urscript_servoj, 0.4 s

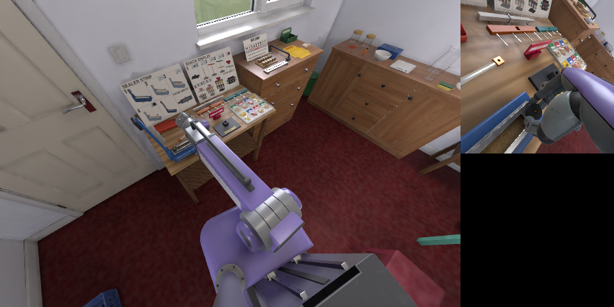R joints -11 83 92 -36 -72 77, 677 26 88, -1 0 -100, 54 -84 -1, 19, tips 16 29 121, 24 63 123, 6 64 121, -8 29 71, -17 30 62. Torso joints 664. Base. Camera 20 142 831, 49 -23 -84, -43 -90 0
servoj([-0.1951, 1.4413, 0.092, -0.6267, -1.2544, 1.3365])
rq_move(202)
set_thumb([0.016, 0.029, 0.121])
set_index([0.024, 0.063, 0.123])
set_middle([0.006, 0.064, 0.121])
set_ring([-0.008, 0.029, 0.071])
set_little([-0.017, 0.030, 0.062])
set_torso([0.664])
set_base([0.000, 0.000, 0.0000])

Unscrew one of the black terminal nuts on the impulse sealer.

servoj([-0.0378, 1.4292, 0.039, -0.1089, -0.7945, 0.1762])
rq_move(245)
set_thumb([0.015, 0.049, 0.114])
set_index([0.021, 0.052, 0.120])
set_middle([0.006, 0.056, 0.118])
set_ring([-0.008, 0.028, 0.065])
set_little([-0.016, 0.030, 0.058])
